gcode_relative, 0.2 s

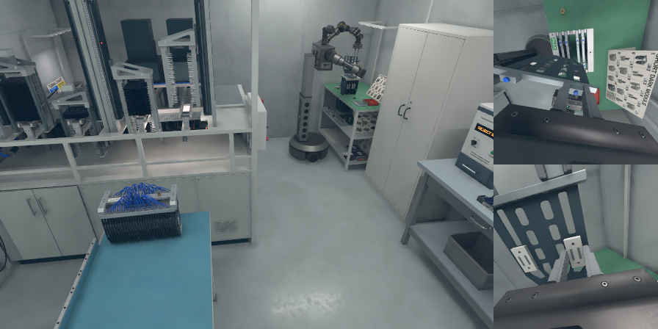R 499 26 397, 31 95 0, 95 -31 0, 28. L 506 50 525, 0 0 -100, 95 -31 0, 23. Base. Camera -1268 -3736 1252, 8 86 -51, 99 -10 -1

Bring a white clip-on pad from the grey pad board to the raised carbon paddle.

T1 G91 G1 X2.6 Y5.6 Z0.6 A0.0 B0.1 C0.5 S0.0
T2 G91 G1 X0.0 Y0.0 Z0.0 A0.0 B0.0 C0.0 S0.0
